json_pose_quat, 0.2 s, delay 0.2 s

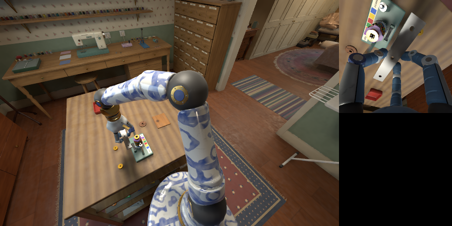R 438 252 168, 0 0 -100, -24 97 0, 25, tips 0 -25 147, 14 12 144, -13 12 144. Base. Camera 17 128 720, 67 -19 -72, -28 -96 0
{"arm": {"position": [0.438, 0.252, 0.168], "rotation": [0.002, -0.119, 0.993, 0.000], "gripper": 0.025, "thumb": [0.000, -0.025, 0.147], "index": [0.014, 0.012, 0.144], "middle": [-0.013, 0.012, 0.144]}, "base": [0.000, 0.000, 0.000]}

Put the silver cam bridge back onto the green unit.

{"arm": {"position": [0.446, 0.217, 0.168], "rotation": [0.001, -0.120, 0.993, -0.003], "gripper": 0.010, "thumb": [0.000, -0.014, 0.143], "index": [0.010, 0.006, 0.141], "middle": [-0.009, 0.005, 0.141]}}
